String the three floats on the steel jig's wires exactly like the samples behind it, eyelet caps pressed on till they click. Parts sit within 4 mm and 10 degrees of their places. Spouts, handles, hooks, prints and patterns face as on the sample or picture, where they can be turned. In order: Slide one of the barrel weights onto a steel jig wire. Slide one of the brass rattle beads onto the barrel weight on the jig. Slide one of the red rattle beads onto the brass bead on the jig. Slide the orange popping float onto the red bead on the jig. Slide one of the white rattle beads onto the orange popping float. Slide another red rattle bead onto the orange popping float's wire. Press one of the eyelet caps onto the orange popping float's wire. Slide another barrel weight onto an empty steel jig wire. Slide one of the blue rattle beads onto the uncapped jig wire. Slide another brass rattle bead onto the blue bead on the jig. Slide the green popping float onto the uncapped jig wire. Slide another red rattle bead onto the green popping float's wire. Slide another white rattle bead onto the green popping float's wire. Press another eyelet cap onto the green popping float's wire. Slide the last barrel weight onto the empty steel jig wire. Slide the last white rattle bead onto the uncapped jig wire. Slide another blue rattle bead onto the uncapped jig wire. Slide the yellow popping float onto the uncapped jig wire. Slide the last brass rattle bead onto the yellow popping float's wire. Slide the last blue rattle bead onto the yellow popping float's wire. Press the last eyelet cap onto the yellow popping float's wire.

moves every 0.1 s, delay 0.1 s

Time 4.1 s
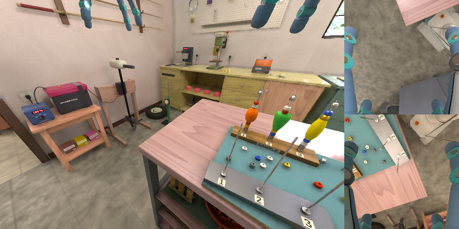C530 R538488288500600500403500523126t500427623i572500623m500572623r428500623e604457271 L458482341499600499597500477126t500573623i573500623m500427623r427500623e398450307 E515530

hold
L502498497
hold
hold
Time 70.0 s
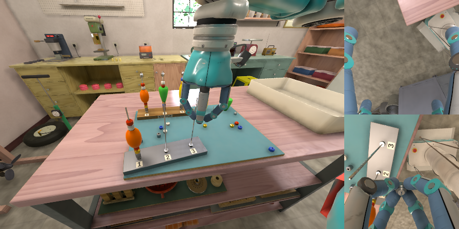C534 R512535304500600500472500404010t500487623i513500623m500511624r488500623e580484335 L392487282500600499585501553126t500573623i573500623m500427623r427500623e374454215 E468534

R458464502
R456468503
R454477504500501500500
R454487504
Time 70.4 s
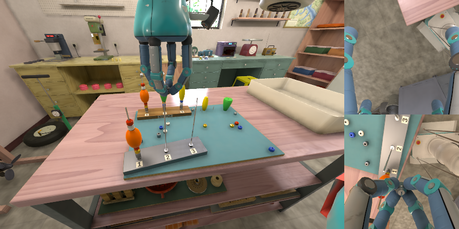C534 R493520306500600500471500404010t500487623i513500623m500511624r488500623e560477337 L392487282500600499585501553126t500573623i573500623m500427623r427500623e374454215 E468534

R459502503
R465513501501501501500
R476517499
R485515499
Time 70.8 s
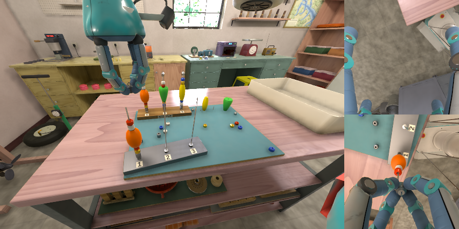C534 R476523307500600500469500405010t500487623i513500623m500511624r488500623e544477335 L392487282500600499585501553126t500573623i573500623m500427623r427500623e374454215 E468534

R493509499
R499503499
hold
hold
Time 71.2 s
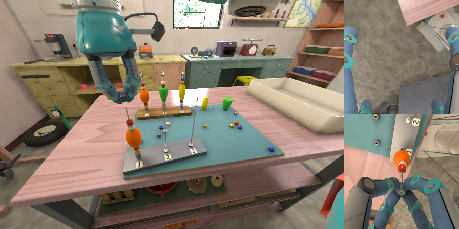C534 R473526307500600500469500405010t500487623i513500623m500511624r488500623e540480334 L392487282500600499585501553126t500573623i573500623m500427623r427500623e374454215 E468534

hold
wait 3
R502498499
hold
hold
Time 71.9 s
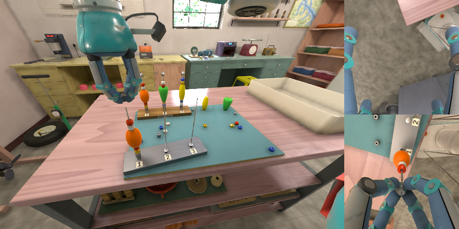C534 R474526307500600500469500405010t500487623i513500623m500511624r488500623e541480334 L392487282500600499585500553126t500573623i573500623m500427623r427500623e374454215 E468534

R500499499
R500502499
R499507498
R499509497
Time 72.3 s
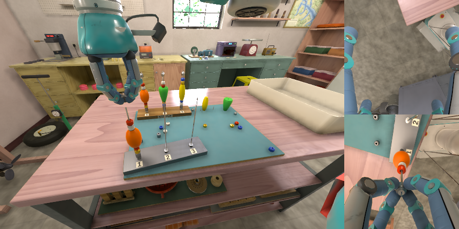C534 R474527307500600500469500405010t500487623i513500623m500511624r488500623e541480334 L392487282500600499585500553126t500573623i573500623m500427623r427500623e374454215 E468534

R500508498
R501507499500503500500
R501506499500509500500
R501504499500511500500
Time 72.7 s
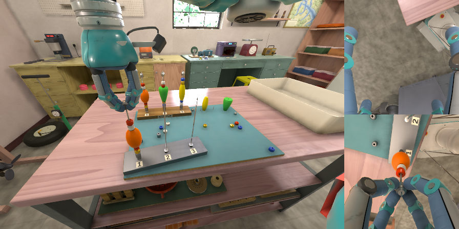C534 R473531306500600500466500406010t500487623i513500623m500511624r488500623e540483333 L392487282500600499585501553126t500573623i573500623m500427623r427500623e374454215 E468534

hold
hold
hold
R500499499t500505498i492499496m501491495r508499496
R500500499t500512494i483499490m500483489r517499490
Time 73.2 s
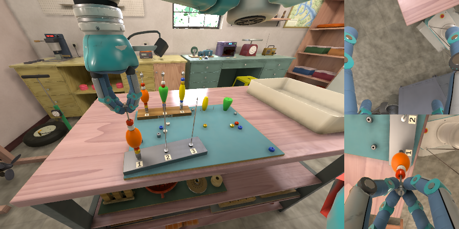C534 R473532306500600500458500409010t500487623i513500623m500511624r488500623e540484333 L392487282500600499585501553126t500573623i573500623m500427623r427500623e374454215 E468534

R501502499t500518490i475499484m500475482r525499484
R501504499t500519488i474499482m500474481r525499482
R501506499t500520487i474499481m500474481r526499481
R501508500t500523484i471499478m500472478r529499478
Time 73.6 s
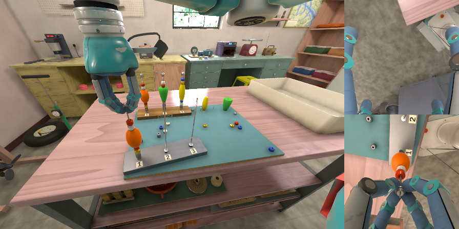C534 R473533306500600500459500409007t500487623i510500622m500508622r490500622e540484333 L392487282500600499585500553126t500573623i573500623m500427623r427500623e374454215 E468534

R501509500t500525482i469499475m500470475r531499475
R501510500i469499475r531499475
R501510500i468500473m500469473r532500473
Ri468500474
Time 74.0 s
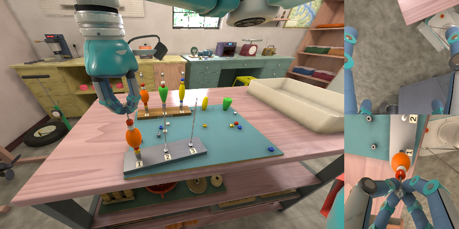C534 R473534306499600501459500409006t500487623i510500621m500507621r491500622e540485333 L392487282500600499585500553126t500573623i573500623m500427623r427500623e373454216 E468534

hold
hold
R502512500
R502514500
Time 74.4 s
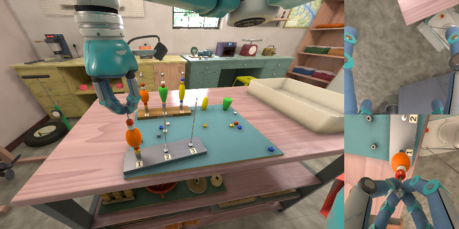C534 R473534306499600501459500409006t500487623i510500621m500507621r491500621e540485333 L392487282500600499585500553126t500573623i573500623m500427623r427500623e373454216 E468534

hold
hold
R502506500t500520487i475500482m500476482r525500482
R502500500t500515492i481500489m500482489r519500489
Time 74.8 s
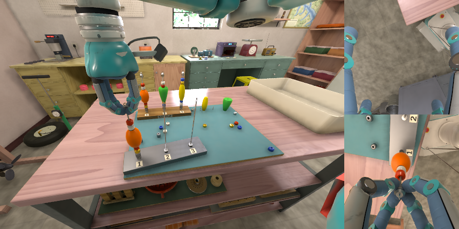C534 R473534306499600501459500409006t500487623i510500621m500506621r491500621e540485333 L392487282500600499585500553126t500573623i573500623m500427623r427500623e373454216 E468534

R502497500t500512494i486500492m500487492r514500492
R502495500t500510496i489500495m500490495r512500494
R501495500t500508497i491500496m500491496r510500495
Rt500506497i493500496m500493496r508500496
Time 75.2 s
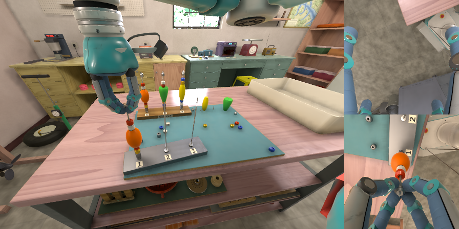C534 R473533306500600500459500409008t500487623i511500622m500508622r490500623e540484333 L392487282500600499585500553126t500573623i573500623m500427623r427500623e374454215 E468534

Ri494500497m500494497r507500497
Rt500504498i495500497m500494497r506500497
Rt500503499i496500498m500496498r504500498
Rt500501499i498500499m500498499r502500499
R501498500t500499500i501500500m500501500r499500500
Rt500498500i502500500m500502500r498500500
R501496500t500497500i503500500m500503500r497500500
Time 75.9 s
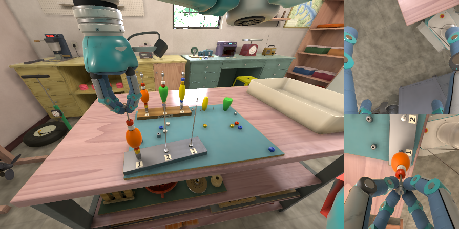C534 R473533306500600500459500409012t500485624i513500623m500510623r488500623e540484333 L392487282500600499585500553126t500573623i573500623m500427623r427500623e374454215 E468534

R501489500500501500500t500496500i504500500m500504500r496500500
R500484501500502500500t500494500i508500500m500511500r491500500
R499483508500503500500m500509500
R498486515500505500500
